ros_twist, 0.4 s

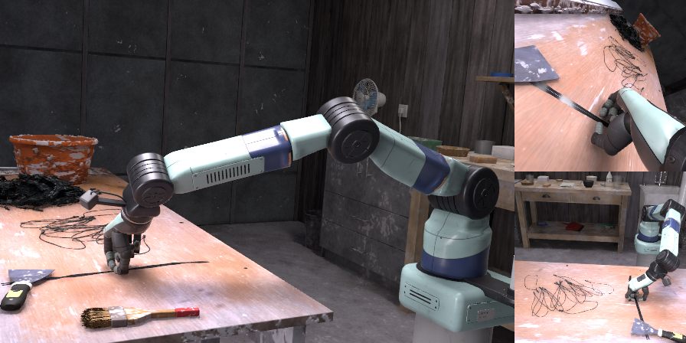R 188 735 -4, 0 0 -100, 100 7 0, 4, tips 18 33 106, 18 59 108, 6 43 74, -10 40 66, -22 39 60. Camera -969 1055 387, 87 -47 -14, -46 -88 7

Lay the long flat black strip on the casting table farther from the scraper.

twist: {linear: {x: 0.000, y: 0.000, z: 0.000}, angular: {x: 0.00, y: 0.00, z: 0.00}}
gripper: {position: 0.000}
thumb: {thumb_x: 0.001, thumb_y: 0.011, thumb_z: 0.000}
index: {index_x: 0.003, index_y: -0.015, index_z: 0.000}
middle: {middle_x: 0.000, middle_y: 0.000, middle_z: 0.000}
ring: {ring_x: 0.000, ring_y: 0.000, ring_z: 0.000}
little: {little_x: 0.000, little_y: 0.000, little_z: 0.000}
